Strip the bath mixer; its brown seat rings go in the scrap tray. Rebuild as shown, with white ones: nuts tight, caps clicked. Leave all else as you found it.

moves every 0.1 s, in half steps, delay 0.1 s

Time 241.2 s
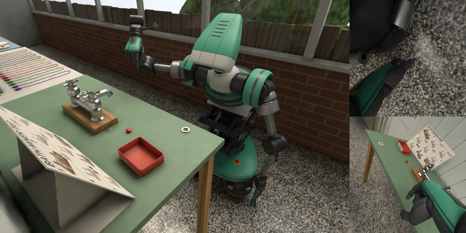C535 R449594511500600500485500401018t515524624i515570625m506544574r490540566l479539559e449619574 L640819457559566454557426465054t574433600i524362602m504366619r483357599l461377585e623686453

Lt442583500i498506504m500501492r503510504l507498498
Lt460542490m500497493l504499499
Lt484518490m500499497
Lt496507493l501500500
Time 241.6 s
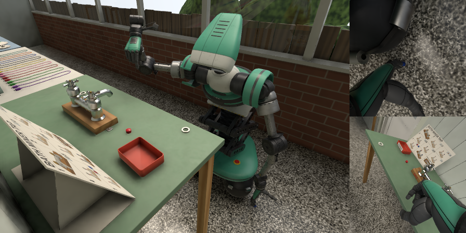C535 R449594511500600500485500401018t515524624i515570625m506544574r490540566l479539559e449619574 L640819457559566454557426465096t519531612i521370607m504369609r487369605l468375584e623686453

Lt496504495i501501501
Li505492494
hold
Li504492494
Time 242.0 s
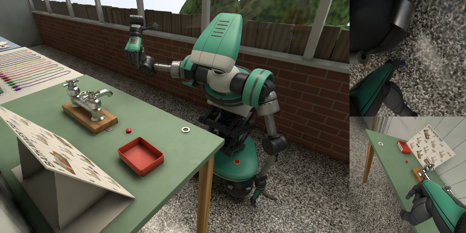C535 R449594511500600500485500401018t515524624i515570625m506544574r490540566l479539559e449619574 L640819457559566454557426465096t514536606i524366605m504370608r487369605l469375583e623686453

Li501495496
Li501496497
Li500496496
hold
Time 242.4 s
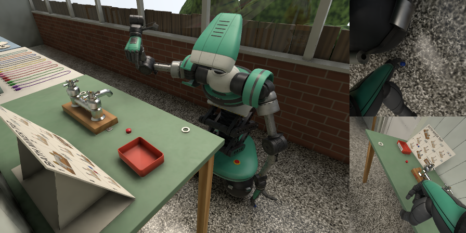C535 R449594511500600500485500401018t515524624i515570625m506544574r490540566l479539559e449619574 L640819457559566454557426465096t514536606i527358599m504370608r487369605l469375583e623686453

hold
hold
Lm500504506
hold
Lm500504505
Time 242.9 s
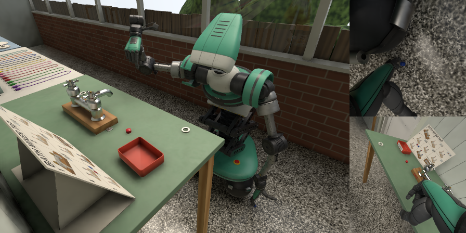C535 R449594511500600500485500401018t515524624i515570625m506544574r490540566l479539559e449619574 L640819457559566454557426465096t514536606i527357597m504371612r487369605l469375583e623686453

Lm500505505
Lm500505505
Lm500505505
Lm500505505
